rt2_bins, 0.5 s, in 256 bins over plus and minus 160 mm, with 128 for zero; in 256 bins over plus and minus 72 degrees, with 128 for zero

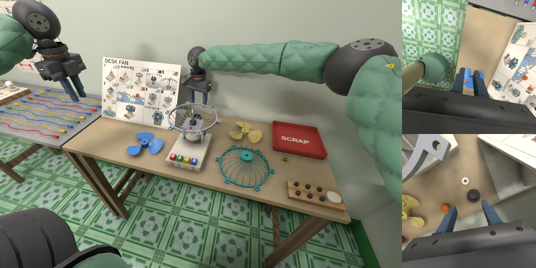R 798 303 99, -1 0 -100, 17 99 -1, 57. L 460 604 246, 0 -1 -100, 100 9 0, 20. Camera 139 39 509, 71 27 -65, 36 -93 0

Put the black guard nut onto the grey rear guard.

0 134 137 96 128 128 127 123 127 128 128 128 128 128 209
